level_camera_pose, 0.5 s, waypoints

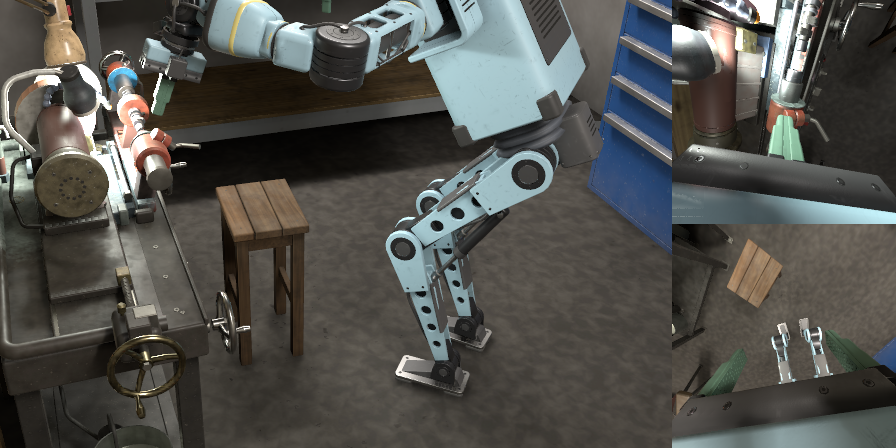R 20 621 2015, 0 100 0, 42 0 91, 110. L -323 680 1502, -34 93 -16, 88 37 31, 0. Camera 1615, 1 53 85, 100 -3 0
R505655754500600500542500591110 L419670626466593484588537531000

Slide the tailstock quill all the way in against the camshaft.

L431675593453586483581550530000
